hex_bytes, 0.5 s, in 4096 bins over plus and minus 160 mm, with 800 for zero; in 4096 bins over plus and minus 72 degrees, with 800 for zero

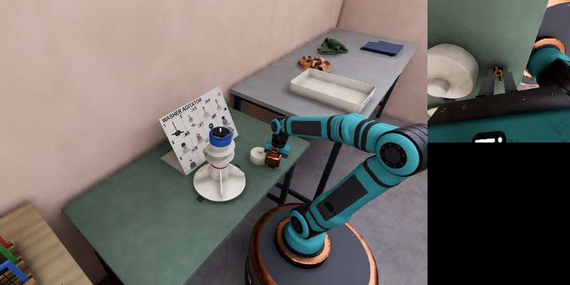R 296 907 924, -6 99 -13, 91 0 -41, 19. Base. Camera 921, 0 64 77, 100 0 0

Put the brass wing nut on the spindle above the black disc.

7BA7E56C2800800800FFF800800800
